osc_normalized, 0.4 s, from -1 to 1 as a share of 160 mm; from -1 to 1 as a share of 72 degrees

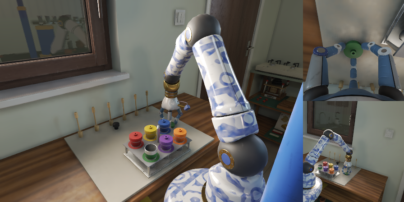R 482 -181 28, 0 0 -100, 32 95 0, 45, tips 0 -31 146, 26 16 146, -26 15 146. Base. Camera -76 410 522, 69 -59 -42, -65 -76 0

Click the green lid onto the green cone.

[0.000, 0.000, 0.039, 0.000, 0.000, 0.000, 0.60, 0.000, 0.076, -0.040, -0.082, -0.049, -0.064, 0.081, -0.046, -0.061, 0.000, 0.000, 0.000]
